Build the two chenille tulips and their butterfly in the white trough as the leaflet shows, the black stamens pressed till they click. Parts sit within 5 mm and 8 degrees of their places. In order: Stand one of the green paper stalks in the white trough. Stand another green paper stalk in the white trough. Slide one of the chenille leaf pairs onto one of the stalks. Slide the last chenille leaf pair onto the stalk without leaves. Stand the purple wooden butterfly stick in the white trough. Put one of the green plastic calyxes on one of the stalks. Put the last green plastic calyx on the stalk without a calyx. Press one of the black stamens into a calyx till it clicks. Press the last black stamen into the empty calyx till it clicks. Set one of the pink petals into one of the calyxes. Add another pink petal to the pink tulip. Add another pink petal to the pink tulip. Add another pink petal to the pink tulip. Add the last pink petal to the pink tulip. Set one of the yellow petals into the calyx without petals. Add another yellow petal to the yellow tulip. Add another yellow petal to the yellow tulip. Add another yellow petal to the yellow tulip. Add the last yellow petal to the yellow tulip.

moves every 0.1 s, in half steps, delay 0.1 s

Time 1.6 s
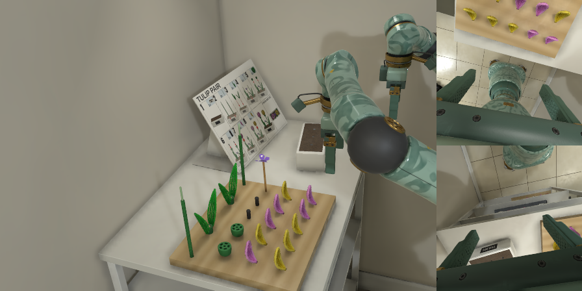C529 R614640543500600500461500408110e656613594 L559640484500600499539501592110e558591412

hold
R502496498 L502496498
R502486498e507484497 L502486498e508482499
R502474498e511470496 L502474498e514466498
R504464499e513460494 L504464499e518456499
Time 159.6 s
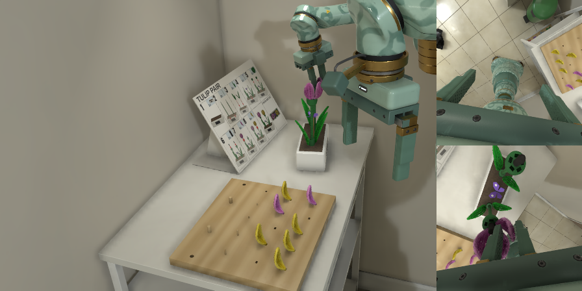C529 R572634591520598508590478537022e632578581 L552590398501600500467501594110e609539354

R491456494
R488436490500496500500
R483428479500486500500
R473452455500462500500e480480499
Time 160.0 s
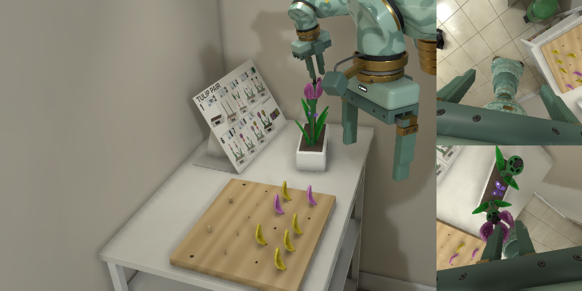C529 R569624589520598509589478540022e630574581 L552590398501600499467501594110e609539354

R461484433498440500500e469502503
R454514421498428500500
R451534417500424502503
R453544417498426502500
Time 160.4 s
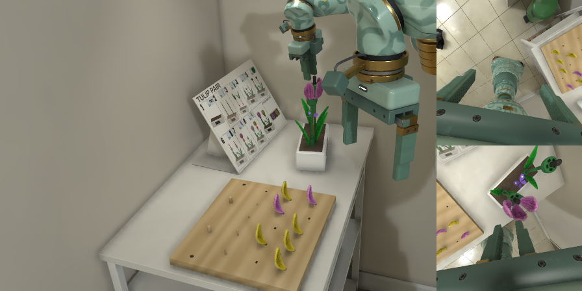C529 R561622575514598517562478575022e624572581 L552590398501600499467501594110e609539354

R455550417498426502500
R455556419498428500500
R455558419498430500500
R457560420498432502500
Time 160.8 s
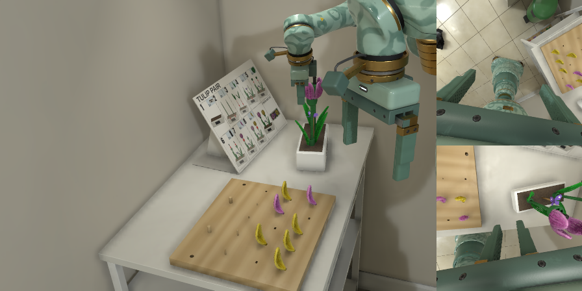C529 R551633557504598521513479597025e613576581 L552590398501600499467501594110e609539354

R458562422498432502500
R458566424498432502500
R458568424498434500500
R460570424498436500500
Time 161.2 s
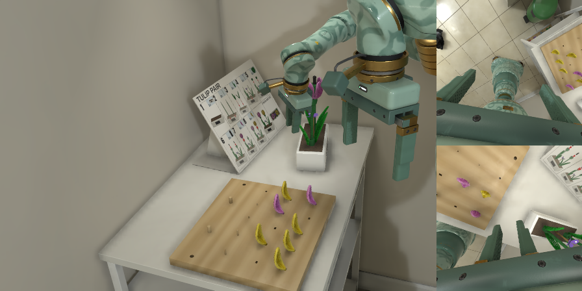C529 R542647539493598519464480591025e599581578 L552590398501600499467501594110e609539354

R462572427498438500500
R463574429498440500500
R465576431498442500500
R470576440498450502500
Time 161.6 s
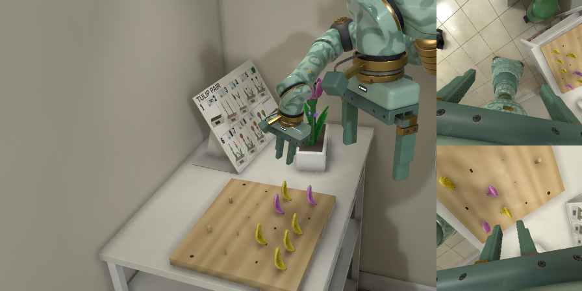C529 R533663523487598513426482565025e585590571 L552590398501600499467501594110e609539354

R476572451500460502500e461532469
R485558469500474500500
R492538487500486500500
R499520496
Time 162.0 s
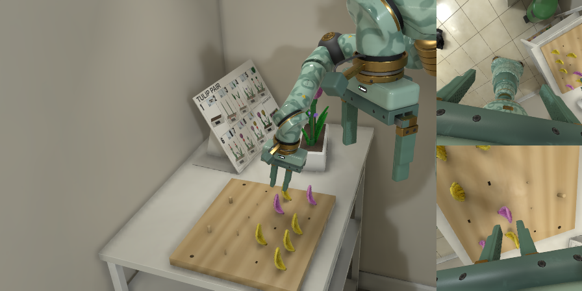C529 R529677514485598509412483544025e576597564 L552590398501600500467501594110e609539354

R500506498498498502500
hold
hold
R497514504500502502500
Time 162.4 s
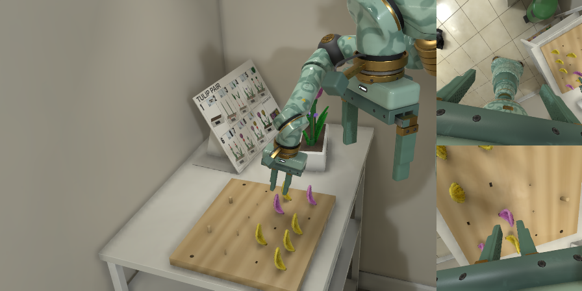C529 R529679514484598508411482543025e575598564 L552590398501600500467501594110e609539354

R495528505498504502500
R493538505498504502500
R493540505498502502500
R495530503498502502500
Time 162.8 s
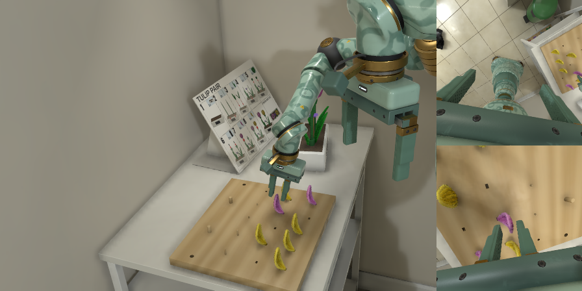C529 R527686515483598507413482545025e575600563 L552590398501600500467501594110e609539354

R498518500
R500508500
R500502500
hold
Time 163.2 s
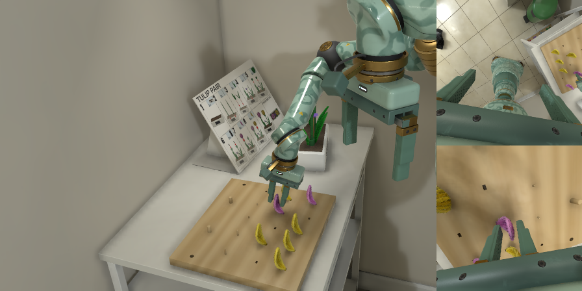C529 R527689515483598506413482546025e575603562 L552590398501600500467501594110e609539354

R500498500500500500482
hold
hold
R502500500500500500497
hold
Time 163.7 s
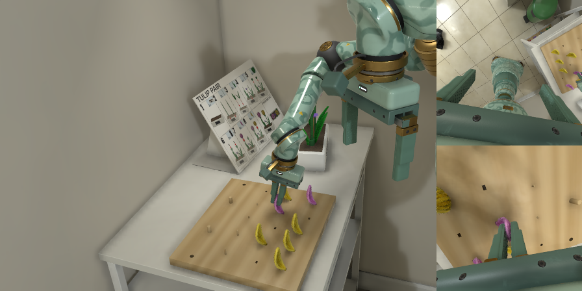C529 R526689515483598506413482546008e575603562 L552590398501600500467501594110e609539354

hold
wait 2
R500478500
R502454502
R507430509500504500500
